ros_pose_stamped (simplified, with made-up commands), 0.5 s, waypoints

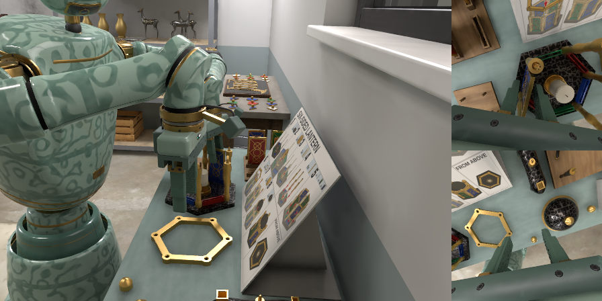R 539 -333 222, 1 0 -100, 3 -100 0, 52. L 483 118 96, 17 -6 -98, -35 -94 0, 25. Base. Camera 709 -824 516, -19 91 -38, 98 22 3
right_pose: {position: {x: 0.5392, y: -0.3330, z: 0.2216}, orientation: {x: 1.000, y: 0.017, z: 0.004, w: 0.000}}
right_gripper: {position: 0.0521}
left_pose: {position: {x: 0.4830, y: 0.1185, z: 0.0955}, orientation: {x: 0.980, y: -0.178, z: 0.087, w: 0.016}}
left_gripper: {position: 0.0254}
base: {forward: 0.0000, left: 0.0000, turn_left: 0.000}

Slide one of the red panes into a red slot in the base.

right_pose: {position: {x: 0.5392, y: -0.3332, z: 0.2217}, orientation: {x: 1.000, y: 0.017, z: 0.005, w: 0.000}}
left_pose: {position: {x: 0.4883, y: 0.1247, z: 0.1525}, orientation: {x: 0.984, y: -0.159, z: 0.082, w: 0.013}}
